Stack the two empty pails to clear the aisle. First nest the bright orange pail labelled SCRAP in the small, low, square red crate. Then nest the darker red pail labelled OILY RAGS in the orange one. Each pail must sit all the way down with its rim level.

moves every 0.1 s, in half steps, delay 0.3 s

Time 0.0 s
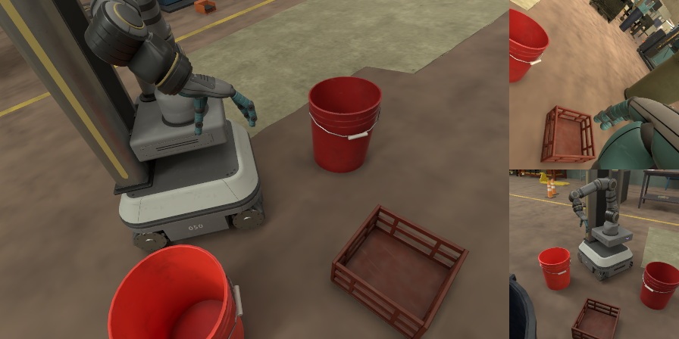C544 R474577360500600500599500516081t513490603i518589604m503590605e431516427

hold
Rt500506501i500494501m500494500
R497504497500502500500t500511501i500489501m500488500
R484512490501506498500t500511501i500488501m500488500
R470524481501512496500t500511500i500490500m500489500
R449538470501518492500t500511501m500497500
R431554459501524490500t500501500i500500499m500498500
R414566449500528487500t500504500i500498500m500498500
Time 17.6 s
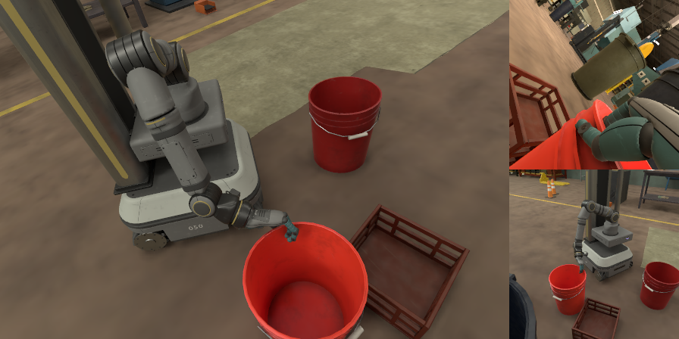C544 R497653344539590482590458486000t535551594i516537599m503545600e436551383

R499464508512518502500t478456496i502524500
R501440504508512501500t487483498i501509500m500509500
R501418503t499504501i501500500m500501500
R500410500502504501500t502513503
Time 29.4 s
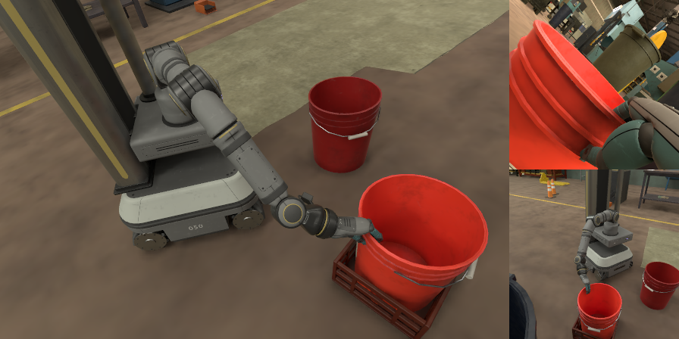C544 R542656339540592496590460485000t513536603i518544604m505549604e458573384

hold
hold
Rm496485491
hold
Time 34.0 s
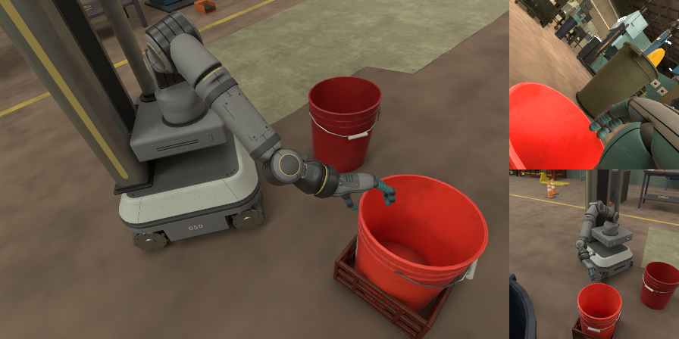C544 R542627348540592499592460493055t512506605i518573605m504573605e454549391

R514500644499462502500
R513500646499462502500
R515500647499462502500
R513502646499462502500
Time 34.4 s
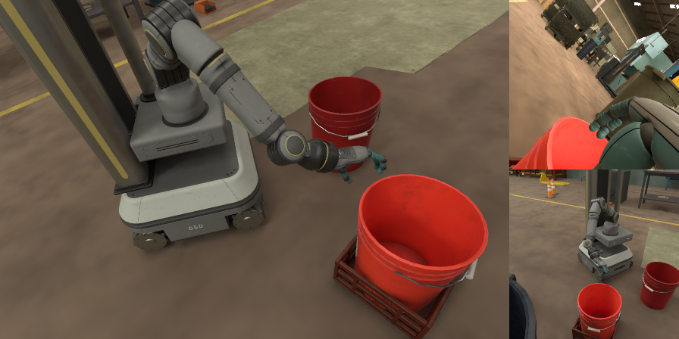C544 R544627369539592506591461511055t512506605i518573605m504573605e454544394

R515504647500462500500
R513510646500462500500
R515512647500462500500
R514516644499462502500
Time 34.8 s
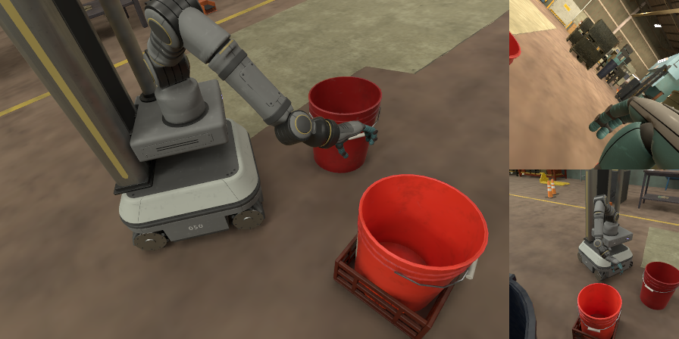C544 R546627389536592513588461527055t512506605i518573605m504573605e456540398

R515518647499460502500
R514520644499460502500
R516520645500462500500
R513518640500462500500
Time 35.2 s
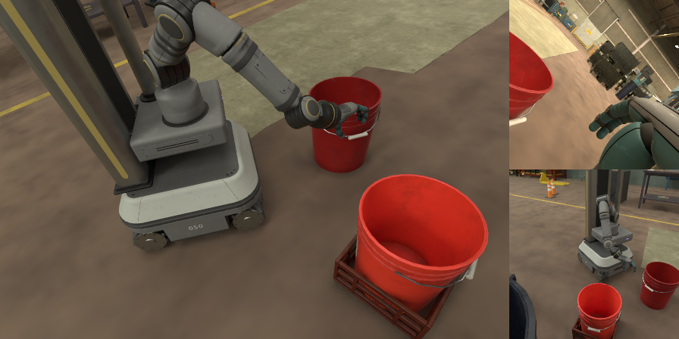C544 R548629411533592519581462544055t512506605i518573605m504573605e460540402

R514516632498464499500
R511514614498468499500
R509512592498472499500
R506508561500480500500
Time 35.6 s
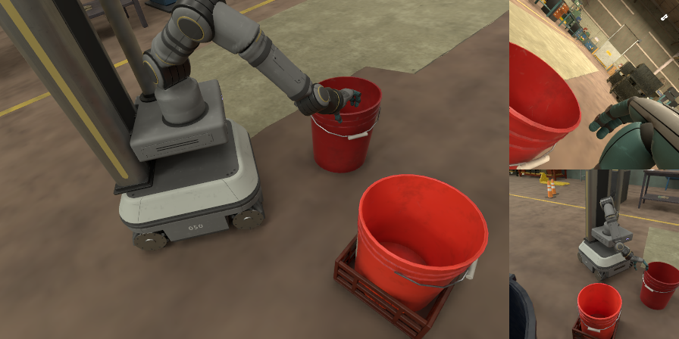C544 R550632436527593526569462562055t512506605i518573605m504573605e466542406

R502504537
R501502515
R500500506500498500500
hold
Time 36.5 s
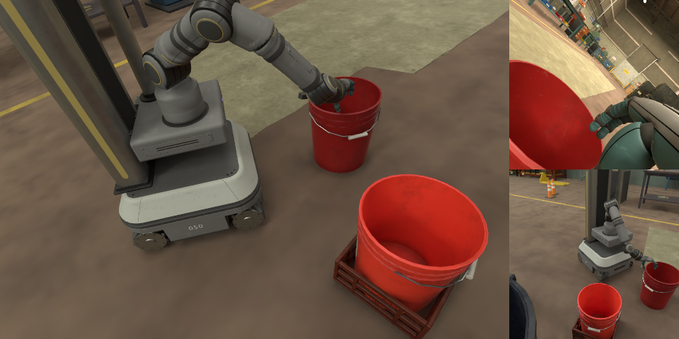C544 R551634452523593529558463573055t512506605i518573605m504573605e473545410

hold
R501500498
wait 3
R500502500500498500500t500502500i500497500m500497500
R500508500t500504500i500495500m500495500
R505522498500492500500i500495500m500495500
R510538497500488500500t500504500i500495500m500495500
R514558496500484500500t500504500i500495500m500495500
R518578498500482500500t500504500i500495500m500495500
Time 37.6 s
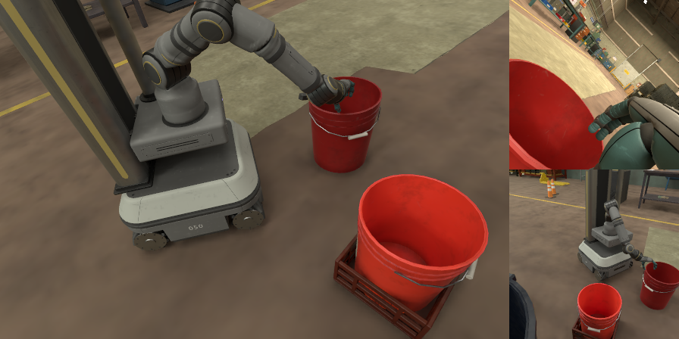C544 R551635452523593529557463573049t513508605i518569605m504570605e473546410

R518590498500484500500t500504500i500495500m500495500
R515594499500486500500t500504500i500495500m500495500
R510584501t500504500i500495500m500495500
R507568504t500505500i500495500m500495500
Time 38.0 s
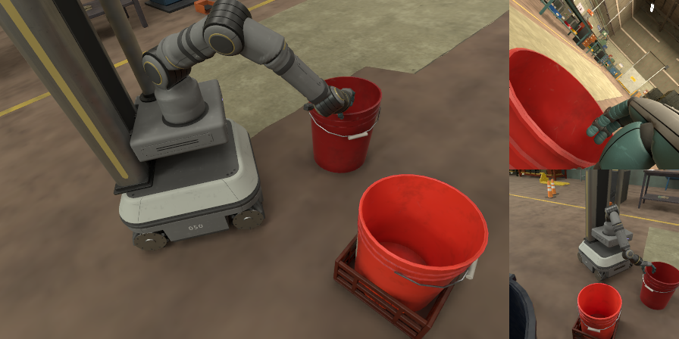C544 R553644451520593531551463578039t513512605i518564605m504564605e478553410

R505546504t500505500i500495500m500495500
R503528503t500505500i500495500m500495500
Rt500505500i500495500m500495500
Rt500506500i500495500m500495500
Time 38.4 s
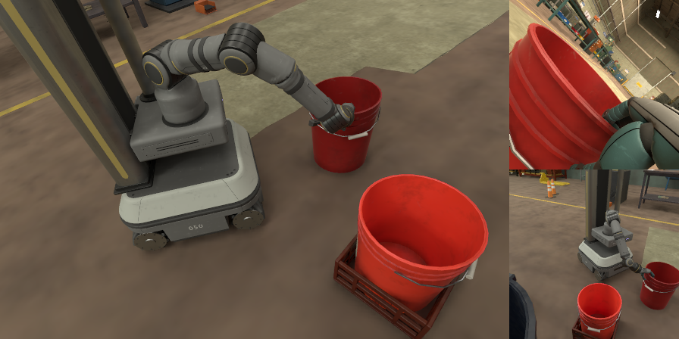C544 R555657452519593532547463580028t513517605i518557605m504558605e483565411

Rt500506500i500495500m500501500
Rt500506500i500495500m500501500
Rt500506500i500494500
Rt500506500i500500499
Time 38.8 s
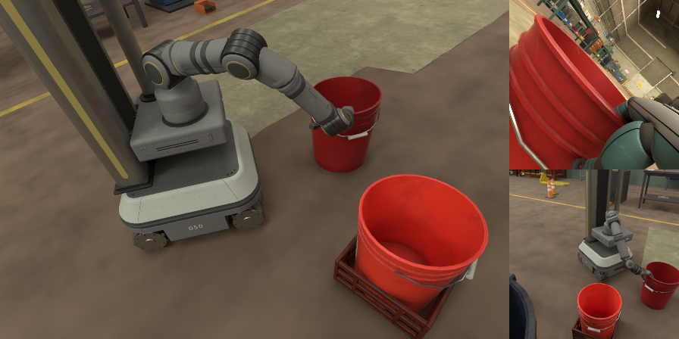C544 R555659452519593532547463580018t513522605i518552605m504553605e484568411

Rt500506500i500501500
Rt500506500
R500500500t500506499
Rt501514494i499490496m500495498
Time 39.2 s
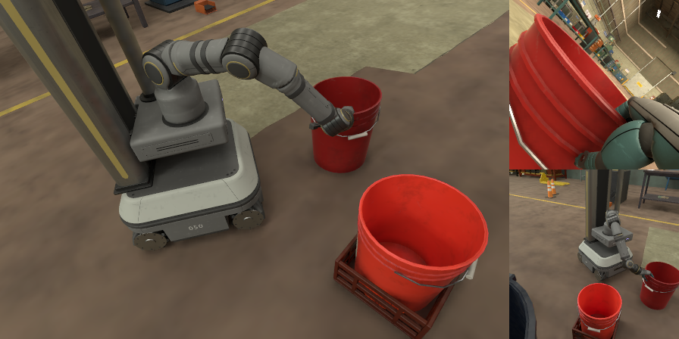C544 R555659452519593532547463580008t513530605i518547605m504554605e484568411

Rt504527485i499480491m500489496
Rt506535476i499475486m500485493
Ri499479488m500487494
R500494500t507534477i500479487
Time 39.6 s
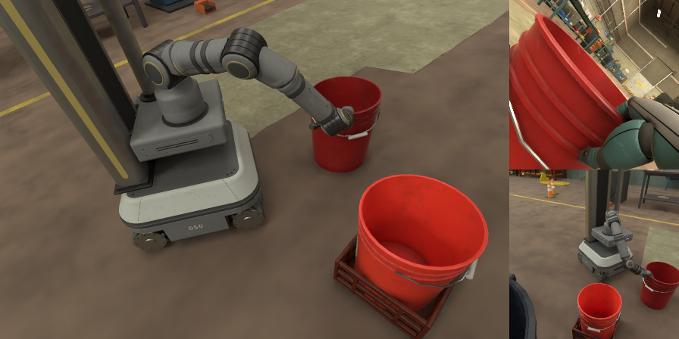C544 R555659452519593532547463580004t513534605i517548605m504554605e484568411

R500488500t508533478i499479488
R500470500
R500450500
R503426499
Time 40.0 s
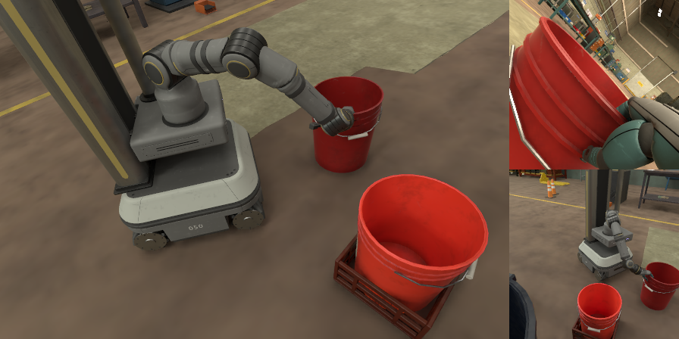C544 R555659452518593531547464580000t511536603i517544604m503551604e484568411

R500408500504500499500t509535477i499481489
R500404500
R498414499
R500436500
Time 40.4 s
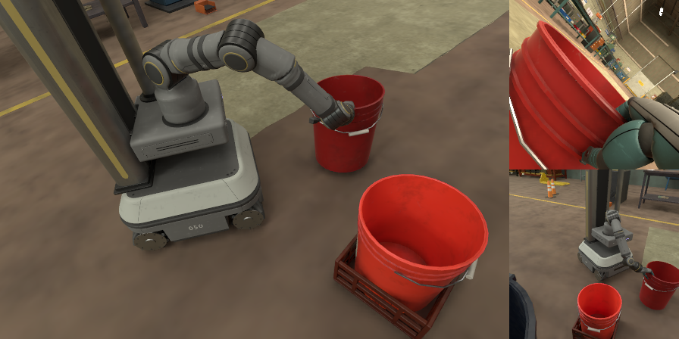C544 R555653452518594530547465581000t510535604i517543604m503550604e483564411

R500460500
R500476500
hold
hold
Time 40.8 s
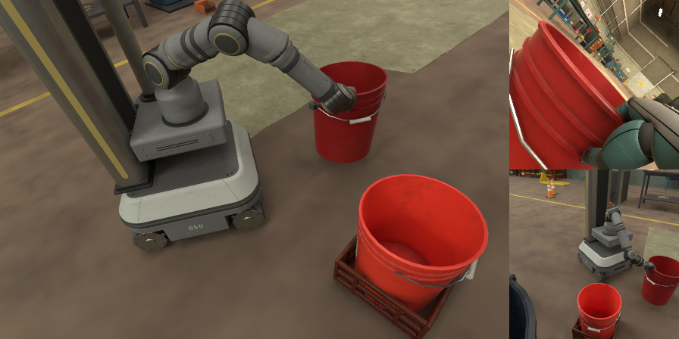C544 R555641452518593530547464581000t511535604i517543604m503550604e479554412

Rt510536476
hold
R500496500507500498500
hold
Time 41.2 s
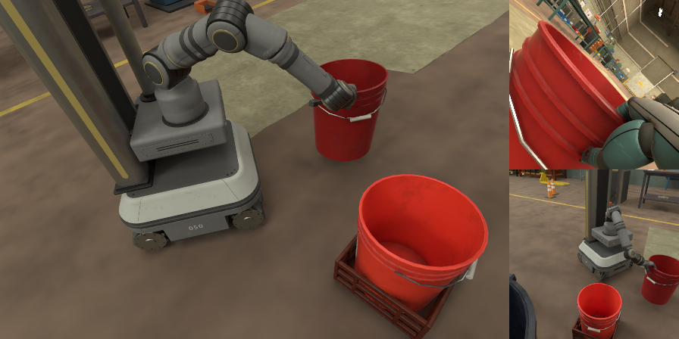C544 R555639452518593530547465581000t511535604i517543604m503550604e479552413

hold
R499492497507500498500
R499484497
R496466492505502498500
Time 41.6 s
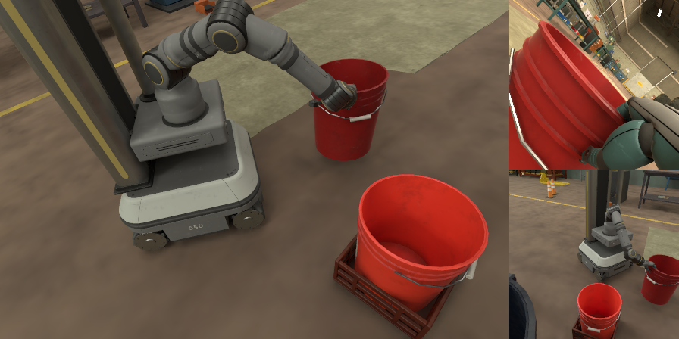C544 R555639452518593531547464580000t511535604i517543604m503550604e479553413

R496444486505504498500
R494416475503508499500
R491394465501512498500
R488378454498516499500
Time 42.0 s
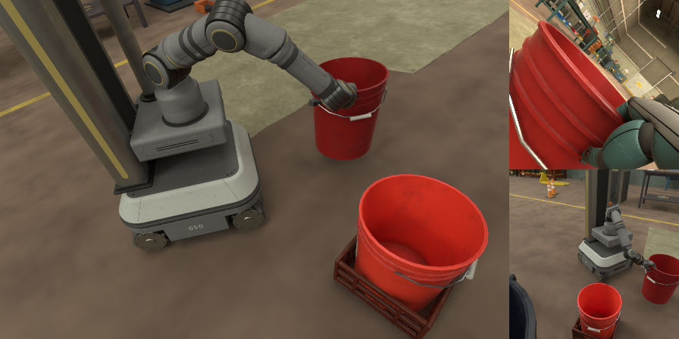C544 R555637451519593531547463580000t511535604i517543604m503550604e478552412

R488372443498520499500
R487370434498522499500
R487372426498526499500
R488374420498528499500
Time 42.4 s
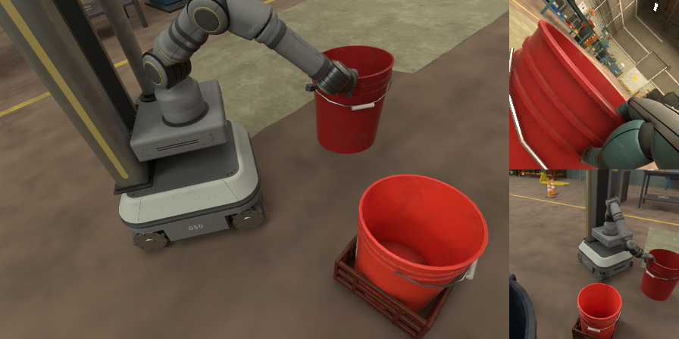C544 R554622446521594528552465578000t511535604i517543604m503550604e472542413

R488376413498528499500
R490376408500528500500
R490378406501528498500t511536475
R491378404503530499500
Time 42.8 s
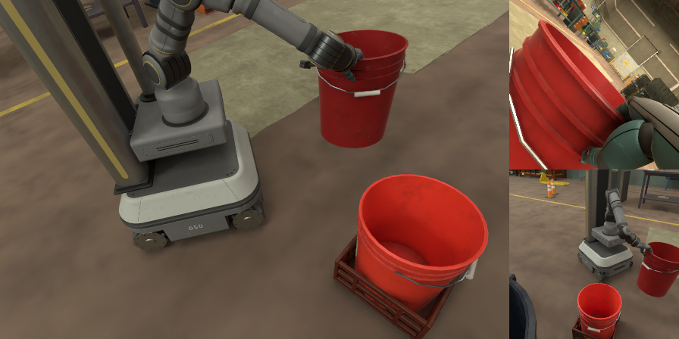C544 R552603434524595521563468571000t511535604i517543604m503550604e461530417

R492382402503530499500
R493388398503530499500
R492398396503530499500
R491414391503532497500
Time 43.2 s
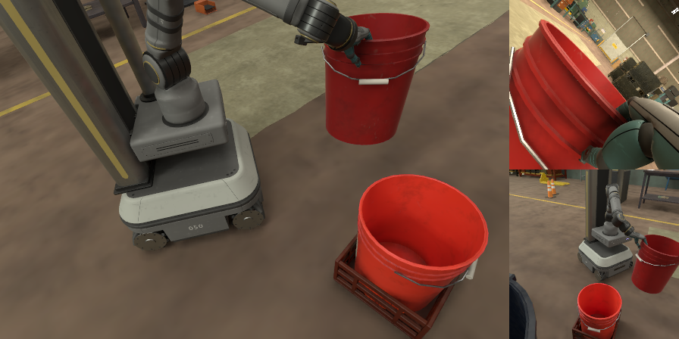C544 R551585420526595516573470561000t511535604i517543604m503550604e453524421

R492430389503534497500
R494452384503536497500
R493470379503536497500
R494484375503538497500
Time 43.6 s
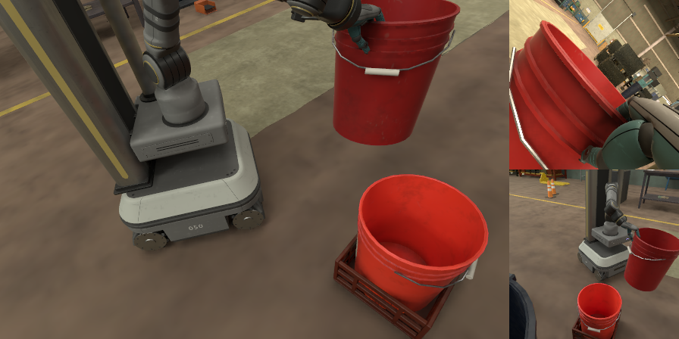C544 R550570403528595511582470549000t512535604i517543604m503550604e450522422

R494492375503538497500
R496494376503538497500
R498496377503538497500
R499496379501538496500
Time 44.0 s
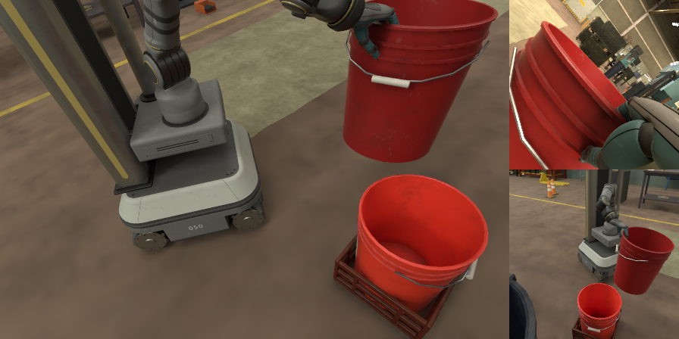C544 R549566385529595505590471532000t512535604i517543604m503550604e450523419

R500494384501538496500
R502494391501534496500
R502494401501532496500
R503494417501526496500
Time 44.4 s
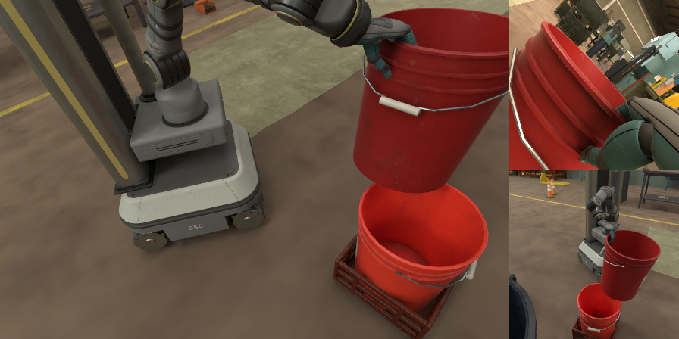C544 R549566365529596500595471513000t512535604i517543604m503550604e453527413

R503494431499522496500
R503494448499516496500
R502494463500512494500
R501494477
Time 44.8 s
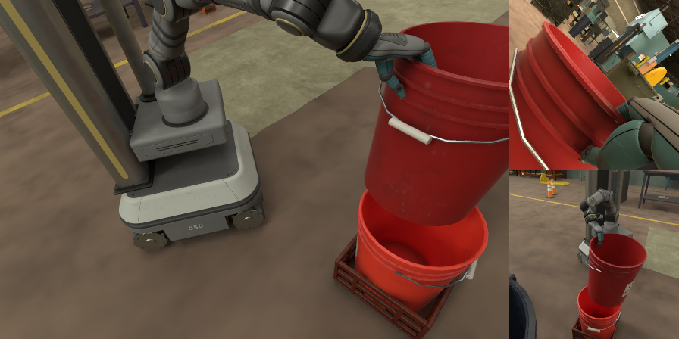C544 R549566350528596495596472497000t512535604i517543604m503550604e457533408

R502492488
R500492494
R501494498499502496500
R501494498498502493500
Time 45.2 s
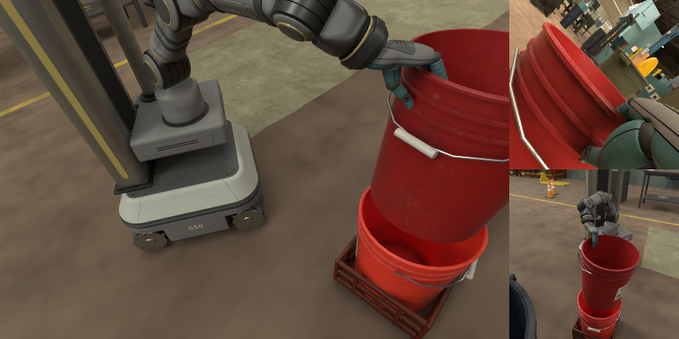C544 R549566344528596493595471491000t512535604i517543604m503550604e459536405

hold
R500492500498500493500
hold
hold
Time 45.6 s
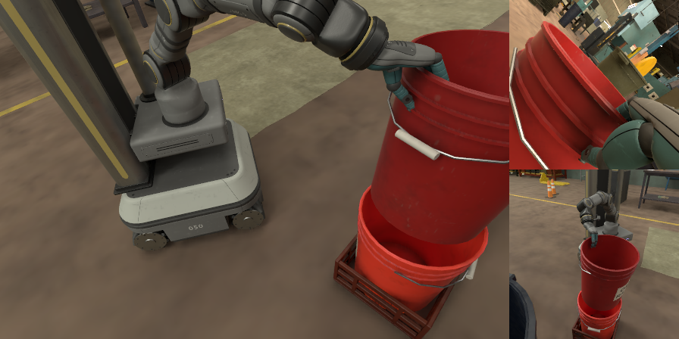C544 R549566343528596492595471490000t512535604i517543604m503550604e459536405

hold
R500494500
R498496499
R496502499
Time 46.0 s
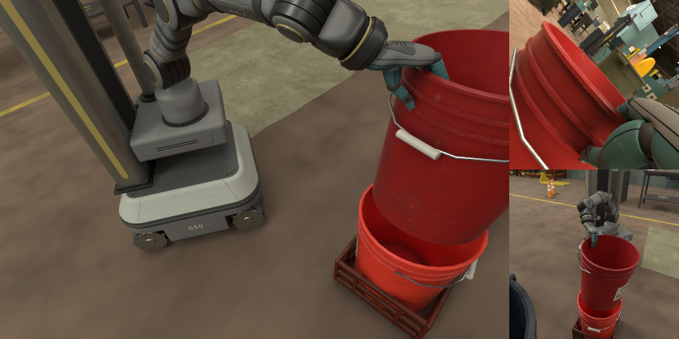C544 R549566343529595491595470490000t512535604i517543604m503550604e459536405

R494512498
R494524498
R496542499
R498558499
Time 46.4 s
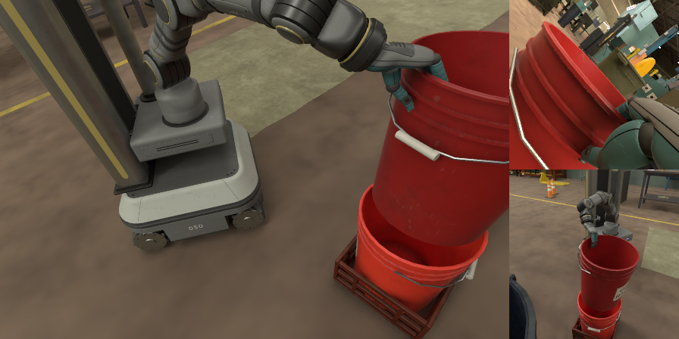C544 R549567343529595491595470490000t512535604i517543604m503550604e459536405

R496578499500500494500
R492594497501500492500
R481608493505500487500
R470620488506500483500
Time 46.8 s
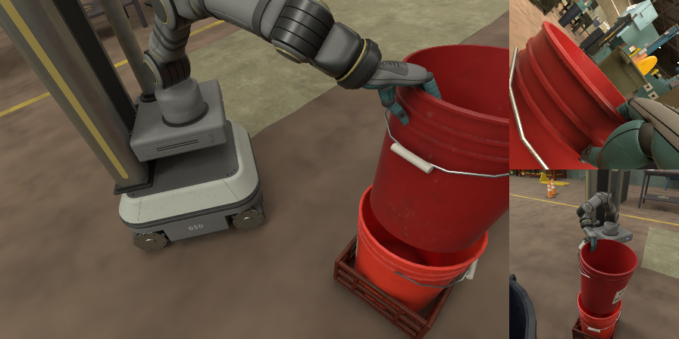C544 R548574343529595491595470490000t512535604i517543604m503550604e458535405

R463626485507500481500
R465626486507500481500
R475616492e484538454
R487606495t512536475e495542460
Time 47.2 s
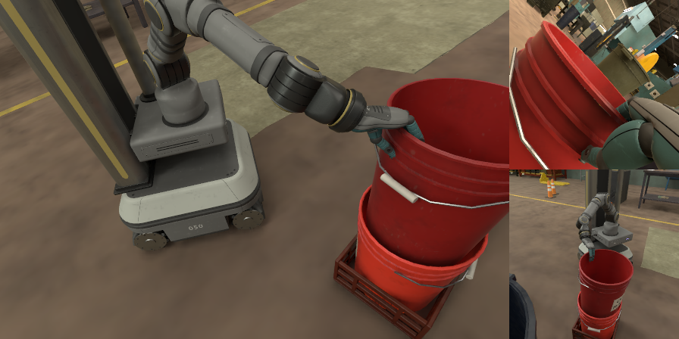C544 R546589342532594492594467490000t512535604i517543604m503550604e455536402

R494590500e502540469
R498576499e500540470
R498556499e498532476
R500540500501500496500e498526480
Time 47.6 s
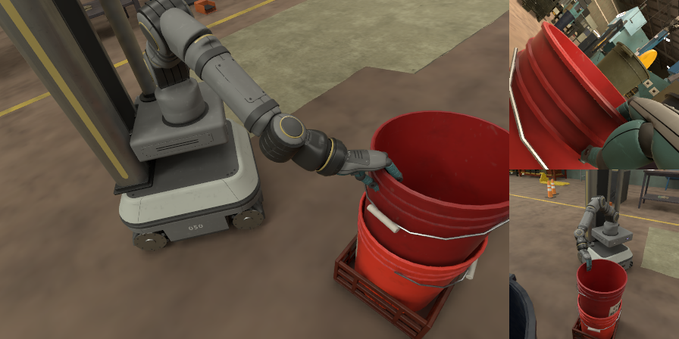C544 R542611340538592495592462489000t512535604i517543604m503550604e452542395

R500524500e498518487
R500512500e497512490
Re496506494
hold
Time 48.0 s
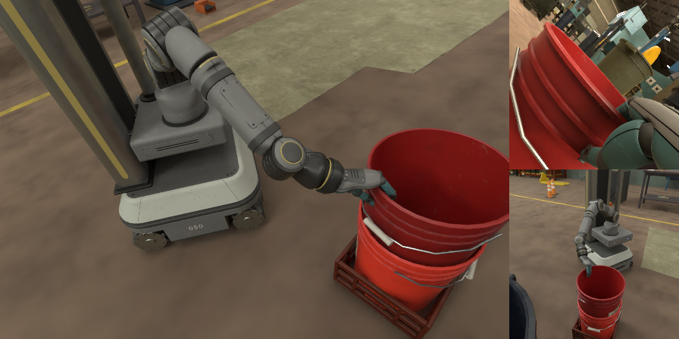C544 R542621340538592495592462489000t513535604i517543604m503550604e453547391

hold
R500500500
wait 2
R502502501502500501500t506520490i499490495m501494497
R502500501t500499500i500499500m500499500
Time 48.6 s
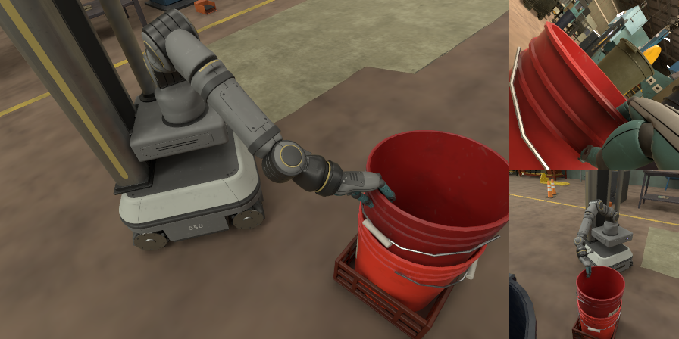C544 R542622340538592495592461489000t513535604i517544604m503550604e453548391

R500500500i500501500m500501500
Rt501499500i501501500m500502500
R496500499t501499500i500502500m500502500
R496498501500496500500t501498500i500502500m500503500
R496492501500492500500t501489500i500510500m500509500
